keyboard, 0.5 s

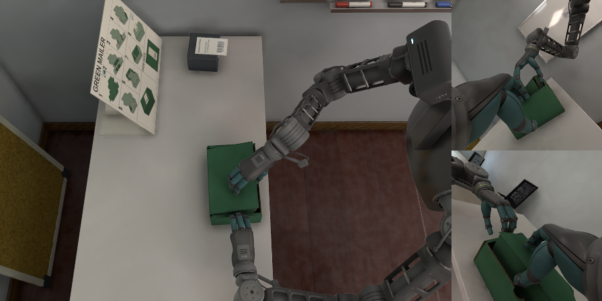R 60 1265 506, -25 96 -14, -82 -29 -50, 62, tips 16 7 125, 21 84 125, 4 84 125, -13 81 122. L 47 1301 383, -10 73 67, 6 68 -73, 50, tips 15 -15 124, 21 -80 125, 4 -79 125, -13 -80 122. Base. Camera 2147, 0 90 44, 100 0 0

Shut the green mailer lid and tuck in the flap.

R> d20 f2 w16 i5 l9 z5 thumb 0 -16 0 index 0 12 1 middle 0 7 0 ring 0 8 0 L> a1 r12 s1 x18 middle 0 -1 1
